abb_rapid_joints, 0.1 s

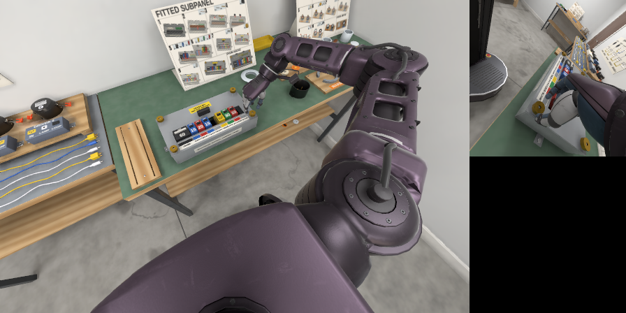R joints 86 70 -98 85 127 -72 -84, 446 -308 947, 0 0 -100, 0 100 0, 21, tips 13 16 104, 12 63 105, 5 36 62, -8 34 56, -18 32 50. Torso joints 677. Base. Camera 106 -35 1379, 41 -23 -88, -50 -87 0
MoveAbsJ [86.5,69.7,-97.6,84.8,127.1,-72.1,-84.5], vmax, fine, tool0;
g_MoveTo 21.0;
Set_thumb [12.8,16.0,104.3];
Set_index [12.3,63.1,105.2];
Set_middle [5.2,36.2,61.7];
Set_ring [-8.2,33.6,55.7];
Set_little [-17.7,32.5,50.4];
Set_torso [677.2];
Set_base [0.0,0.0,0.0];

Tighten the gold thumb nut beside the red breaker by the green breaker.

MoveAbsJ [86.0,69.6,-97.7,84.7,127.1,-71.7,-84.8], vmax, fine, tool0;
g_MoveTo 21.1;
Set_thumb [12.7,15.6,104.2];
Set_index [12.1,63.3,105.0];
Set_middle [5.7,36.7,61.2];
Set_ring [-8.3,33.5,55.7];
Set_little [-17.5,32.5,50.5];
Set_base [0.0,-0.1,0.0];
